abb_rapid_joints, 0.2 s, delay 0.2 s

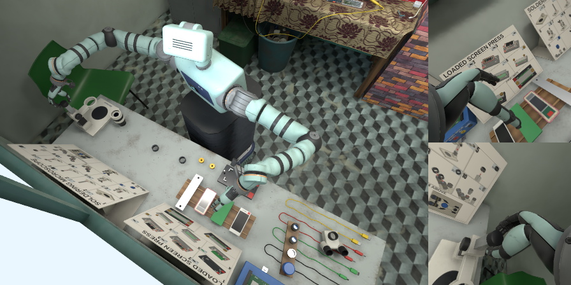R joints 78 84 -51 83 99 -81 55, 622 -440 238, -1 -1 -100, 98 -19 0, 40, tips 13 13 104, 18 66 105, 3 66 105. L joints -28 80 55 119 116 -76 48, 404 435 229, 5 -31 -95, -100 -10 -2, 81, tips 13 10 103, 18 -89 104, 3 -90 105. Torso joints 172. Base. Camera 558 625 1159, -29 -37 -89, -72 69 -5
T_ROB_R: MoveAbsJ [77.6,84.3,-51.1,83.3,98.7,-80.6,54.6], vmax, fine, tool0;
T_ROB_R: g_MoveTo 39.8;
T_ROB_R: Set_thumb [12.9,13.4,104.3];
T_ROB_R: Set_index [17.9,65.9,105.2];
T_ROB_R: Set_middle [2.9,65.6,105.1];
T_ROB_L: MoveAbsJ [-28.1,80.2,55.5,119.2,116.2,-75.5,48.4], vmax, fine, tool0;
T_ROB_L: g_MoveTo 80.6;
T_ROB_L: Set_thumb [12.7,10.3,103.3];
T_ROB_L: Set_index [17.8,-89.0,104.3];
T_ROB_L: Set_middle [3.4,-89.5,105.2];
Set_torso [171.6];
Set_base [0.0,0.0,0.0];

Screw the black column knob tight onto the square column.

T_ROB_R: MoveAbsJ [74.6,77.1,-40.2,61.7,129.3,-88.6,-8.4], vmax, fine, tool0;
T_ROB_R: g_MoveTo 40.3;
T_ROB_R: Set_thumb [13.0,13.6,104.3];
T_ROB_R: Set_index [17.9,66.1,105.3];
T_ROB_R: Set_middle [2.9,65.4,105.1];
T_ROB_L: MoveAbsJ [-28.0,80.3,55.4,119.2,116.2,-75.5,48.4], vmax, fine, tool0;
Set_base [-0.1,0.1,0.0];
